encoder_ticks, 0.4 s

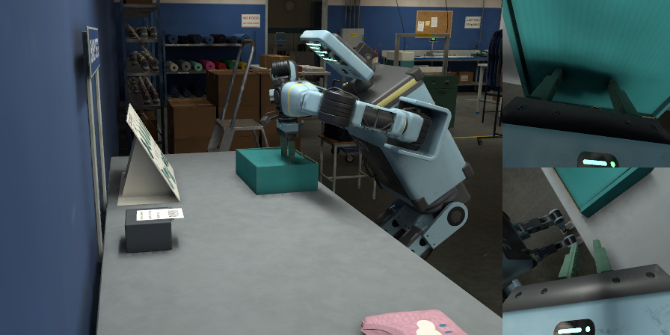R joints 140 68 -76 128 124 -87 -4, 369 -216 190, 0 40 -91, 94 -31 -14, 25. L joints 139 23 -92 107 -72 90 84, 440 52 103, -5 0 -100, 0 -100 0, 80. Torso joints 307. Base. Camera 965 1810 515, -21 -95 -24, -98 22 0
3645,2820,1178,3506,3460,1062,2002,25,3631,2311,998,3265,1224,3069,2999,80,307,0,0,2048

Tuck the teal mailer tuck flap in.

3646,2820,1178,3506,3461,1062,2003,25,3630,2313,1000,3265,1226,3068,2999,80,307,0,0,2048
